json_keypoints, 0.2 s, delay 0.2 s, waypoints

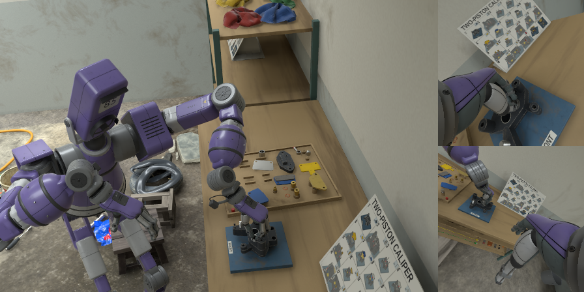R 479 -55 1090, 0 1 -100, 67 74 1, 96, tips 15 -12 123, 21 106 124, 4 106 125, -13 107 122. L 541 306 898, 2 1 -100, -81 -58 -2, 5, tips 14 -36 124, 23 -55 124, 6 -55 124, -10 -40 66. Base. Camera 1479 -371 2014, -71 43 -55, 56 83 -7
{"right": {"points": [478.9, -55.9, 1209.9, 440.1, -97.9, 1089.5, 518.2, -12.2, 1090.3], "thumb": [15.0, -12.0, 123.1], "index": [21.1, 105.6, 124.2], "middle": [4.0, 106.3, 125.3], "ring": [-12.5, 106.7, 121.6]}, "left": {"points": [539.3, 305.3, 1017.9, 531.5, 298.9, 897.6, 551.5, 313.1, 898.1], "thumb": [14.4, -35.7, 124.3], "index": [22.9, -55.1, 124.0], "middle": [6.0, -55.4, 123.9], "ring": [-10.0, -40.5, 66.2]}, "base": [0.0, 0.0, 0.000]}

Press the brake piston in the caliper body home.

{"right": {"points": [481.7, -56.0, 1209.4, 442.7, -98.1, 1089.1, 520.8, -12.3, 1089.7]}, "left": {"points": [539.1, 305.3, 1007.1, 522.5, 295.1, 887.0, 555.2, 318.1, 887.2], "thumb": [16.5, -28.7, 124.2], "index": [25.9, -70.9, 127.3], "middle": [6.4, -70.5, 127.2], "ring": [-10.0, -40.5, 66.3]}, "base": [0.0, -0.3, -0.001]}
